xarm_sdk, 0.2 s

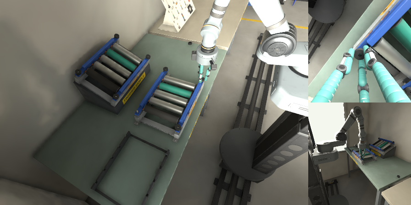R 465 42 92, 0 0 -100, 13 99 0, 27. Base. Camera 333 737 799, 34 -49 -80, -88 -46 -10
arm.set_servo_cartesian([465.4, 42.4, 91.5, 180.0, -0.1, 172.3])
arm.set_gripper_position(181)
base.move(0.0, 0.0, 0.0)

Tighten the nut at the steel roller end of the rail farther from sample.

arm.set_servo_cartesian([465.4, 42.4, 91.5, 180.4, 0.0, 145.8])
arm.set_gripper_position(131)
base.move(0.0, -0.1, 0.0)
